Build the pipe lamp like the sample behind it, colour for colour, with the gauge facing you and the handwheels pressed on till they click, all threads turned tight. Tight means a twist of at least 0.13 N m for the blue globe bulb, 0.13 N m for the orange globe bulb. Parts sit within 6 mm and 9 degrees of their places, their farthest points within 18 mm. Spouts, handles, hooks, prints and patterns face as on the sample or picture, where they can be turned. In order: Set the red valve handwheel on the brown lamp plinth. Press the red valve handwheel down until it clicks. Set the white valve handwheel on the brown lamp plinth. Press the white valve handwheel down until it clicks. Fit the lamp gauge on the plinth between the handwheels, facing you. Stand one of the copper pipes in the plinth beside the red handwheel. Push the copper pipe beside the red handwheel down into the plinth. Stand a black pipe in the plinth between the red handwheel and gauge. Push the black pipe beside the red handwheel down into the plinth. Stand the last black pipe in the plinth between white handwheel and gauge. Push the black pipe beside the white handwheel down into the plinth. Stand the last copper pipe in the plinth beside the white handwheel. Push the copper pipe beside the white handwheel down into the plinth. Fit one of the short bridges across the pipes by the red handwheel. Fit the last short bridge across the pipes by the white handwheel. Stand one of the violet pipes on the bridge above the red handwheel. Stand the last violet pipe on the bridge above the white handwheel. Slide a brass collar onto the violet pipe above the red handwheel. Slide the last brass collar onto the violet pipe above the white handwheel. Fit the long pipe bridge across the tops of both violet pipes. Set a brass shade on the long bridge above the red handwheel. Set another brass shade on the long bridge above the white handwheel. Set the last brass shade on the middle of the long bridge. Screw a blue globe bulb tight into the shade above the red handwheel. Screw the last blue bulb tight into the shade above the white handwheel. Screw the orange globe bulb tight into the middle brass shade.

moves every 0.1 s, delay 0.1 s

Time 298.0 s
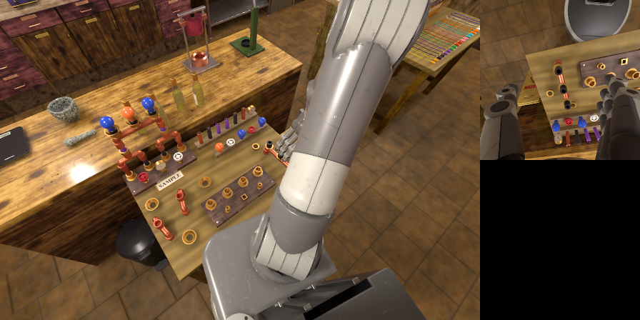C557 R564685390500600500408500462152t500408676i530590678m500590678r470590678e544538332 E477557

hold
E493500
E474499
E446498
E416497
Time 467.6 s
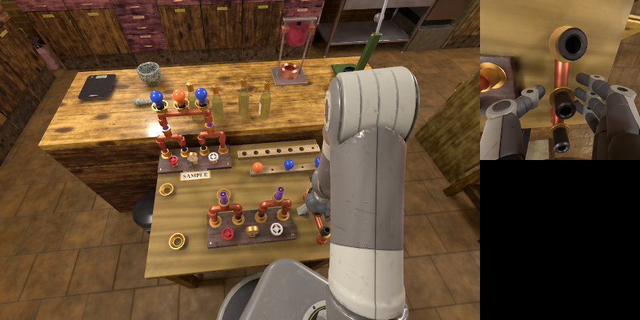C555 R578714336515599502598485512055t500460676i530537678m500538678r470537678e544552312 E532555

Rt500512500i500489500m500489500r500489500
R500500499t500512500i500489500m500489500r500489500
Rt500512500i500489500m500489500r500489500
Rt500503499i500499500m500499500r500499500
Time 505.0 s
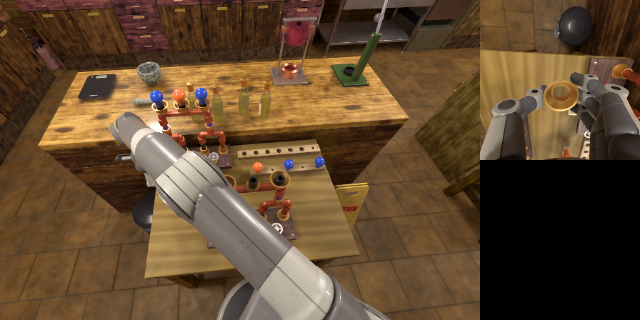C555 R416685369499600502491498600038t500469676i530527678m500531678r470526677e479583299 E532555

R503449498500500499500
R506449497t500504499
R511449496500500500500t500502500m500494499
R517451494501500500500t500501500i500501500m500495499r500501500
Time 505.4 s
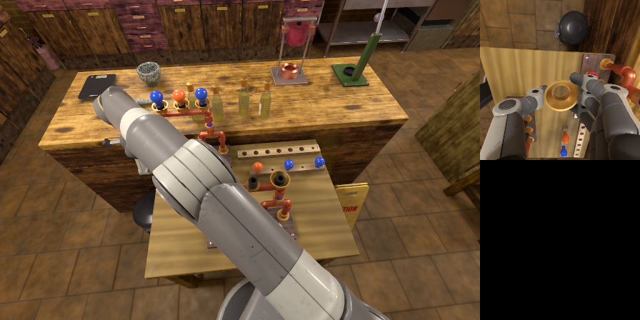C555 R418666368500600502490498600037t500470676i530526678m500531679r470526678e482574296 E532555

R525456491
R531460489t500501500
R537467487i500501500m500496499r500501500
R542473485500500499500t500501500
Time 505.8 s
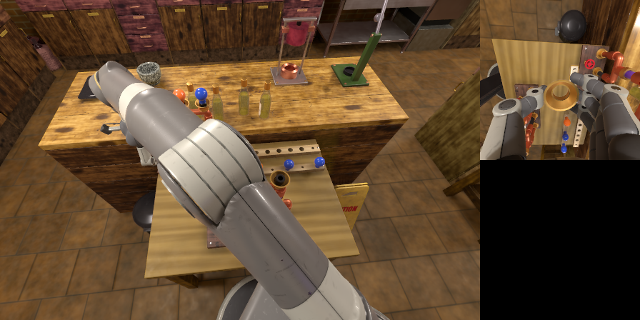C555 R431645363499600503491497599038t500469676i530527678m500531679r470527678e494552287 E532555

R546480484
R547486483
R548489483500500500500e529471476
R548489483
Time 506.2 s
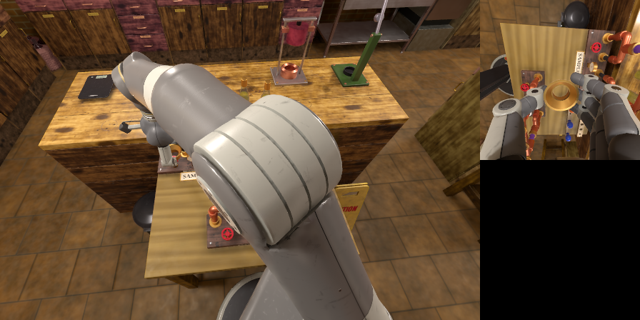C555 R452638356499600504491496599038t500469676i530527678m500531679r470527678e508537276 E532555

R548489482500500499500
R549489483
R549489483500500499500
R548489483
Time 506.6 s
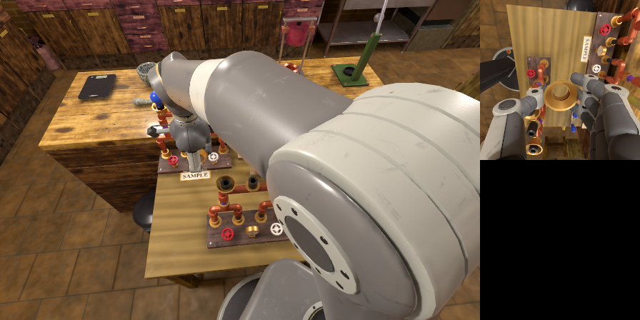C555 R471634349499600505491495599038t500469676i530527678m500531679r470527678e519529269 E532555

R548490482500500499500
R548491483
R549494483500500499500
R548498483
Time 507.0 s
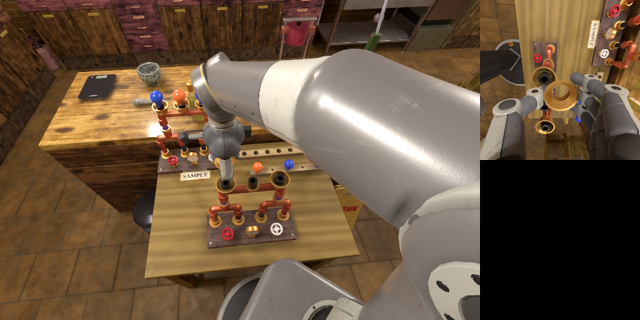C555 R492629341499600506490494599038t500469676i530527678m500531679r470527678e534523258 E532555

R541505486500501499500
R531511490
R518513494500500499500
R507511498
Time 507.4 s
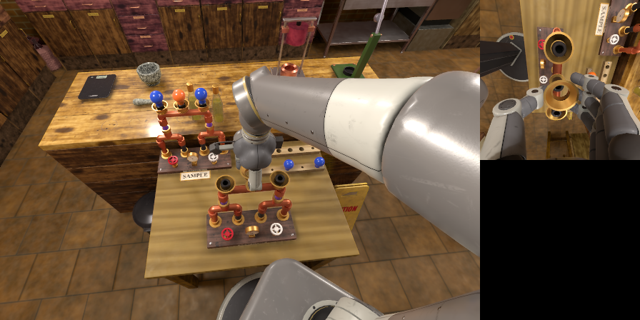C555 R509633335499600507491493599038t500469676i530527678m500531679r470527678e545521248 E532555

R502506500
R500502500
hold
hold
R500504500501500502500
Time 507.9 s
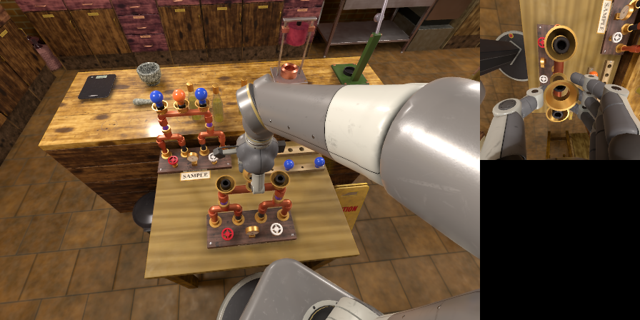C555 R510635335500600507491493599038t500469676i530527678m500531679r470527678e544521249 E532555

R501509499501500503500
R501510499501500503500
R500509500
R500509500
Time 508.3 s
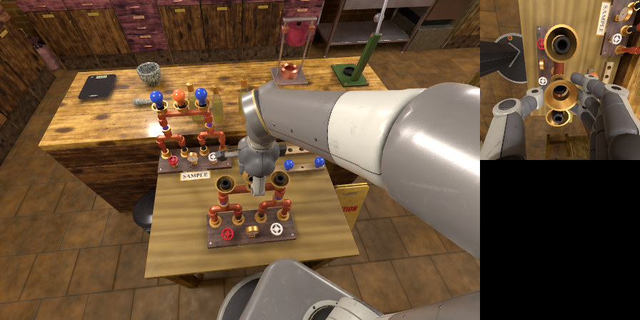C555 R510638334496600508491492599038t500469676i530527678m500531679r470527678e544521249 E532555

R500510500
R500511500
R500512499
R500511499
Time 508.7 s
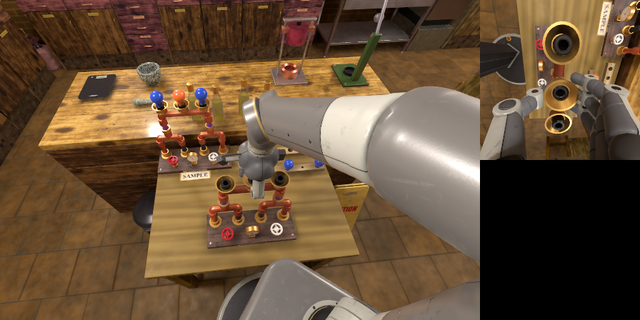C555 R510643335496600508491492599038t500469676i530527678m500531679r470527678e543521251 E532555

R500508500
R500504500
hold
hold
